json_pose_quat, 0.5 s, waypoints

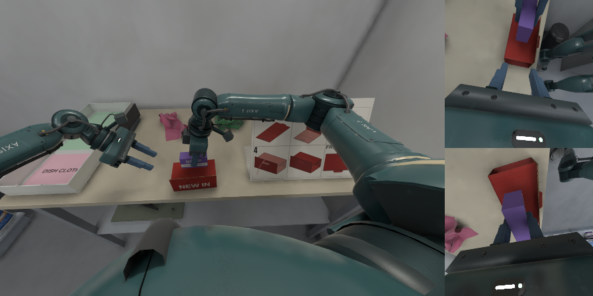R 448 -49 119, 6 25 -97, -97 24 0, 32. L 479 88 131, -15 -65 -74, -97 24 0, 46. Base. Head -20 46. Camera 105 -27 508, 66 -24 -72, -34 -94 0
{"right": {"position": [0.448, -0.049, 0.119], "rotation": [0.103, -0.613, 0.779, 0.080], "gripper": 0.032}, "left": {"position": [0.479, 0.088, 0.131], "rotation": [0.280, 0.576, -0.735, 0.223], "gripper": 0.046}, "base": [0.000, 0.000, 0.000], "head": [-0.348, 0.798]}

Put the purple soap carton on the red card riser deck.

{"right": {"position": [0.452, -0.044, 0.117], "rotation": [0.104, -0.613, 0.779, 0.081], "gripper": 0.029}, "left": {"position": [0.479, 0.087, 0.130], "rotation": [0.281, 0.577, -0.734, 0.222]}, "head": [-0.338, 0.796]}
